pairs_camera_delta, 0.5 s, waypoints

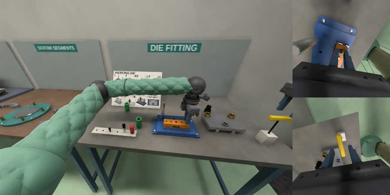R 637 63 441, 0 87 49, -11 48 -87, 44. L 229 128 551, 2 87 49, -2 49 -87, 16. Base. Camera 475, -1 -87 -49

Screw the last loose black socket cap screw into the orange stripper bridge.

R: position x=-1 y=+0 z=-1 | L: position x=-89 y=-17 z=-11 rotation rx=-0.2 ry=-35.2 rz=-19.5 grip=+14 | base forward=+0 left=+0 turn_left=+0.0
